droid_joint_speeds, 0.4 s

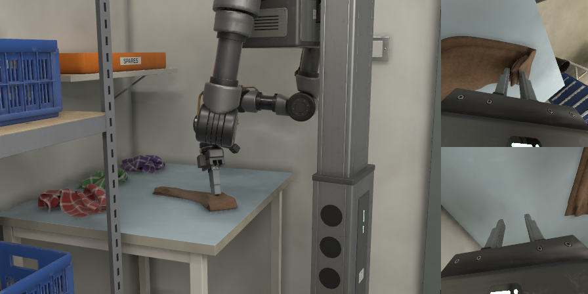R joints 2 -2 -13 100 -38 -93 41, 424 -127 881, 17 3 -98, -16 99 0, 42. L joints 5 12 -65 95 45 -115 65, 234 132 825, -28 26 -92, -68 63 38, 22. Torso joints 945. Base. Camera -557 1397 1236, 51 -84 -18, -85 -52 -1

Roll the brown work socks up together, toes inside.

[0.00, 0.00, 0.00, 0.00, 0.00, 0.00, 0.00, 0.61, -0.07, 0.33, -0.22, 0.62, 0.16, 0.29, 0.18, 0.80, -0.001, 0.000, 0.000, 0.000]
